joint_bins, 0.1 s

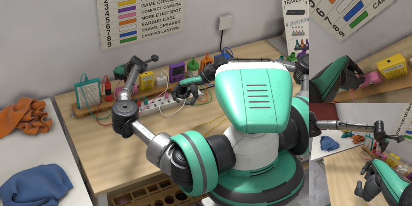R joints 103 47 -91 113 103 -43 34, 442 33 173, -36 44 -82, 77 63 0, 10, tips 17 29 106, 18 65 108, 7 43 74, -10 40 66, -21 39 60. L joints 98 23 -93 58 55 -59 58, 749 153 96, 10 1 -100, -97 -20 -10, 0, tips 14 -37 124, 17 -53 126, 6 -45 63, -11 -43 56, -22 -42 51. Torso joints 200. Base. Camera -657 651 1324, 67 -31 -67, -41 -91 1

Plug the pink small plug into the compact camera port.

128 128 128 128 128 128 128 28 128 128 128 128 128 128 128 128 128 128 128 128 128 128 128 127 128 128 127 128 129 128 0 128 128 128 128 128 128 128 128 128 128 128 128 128 128 128 128 128 128 128
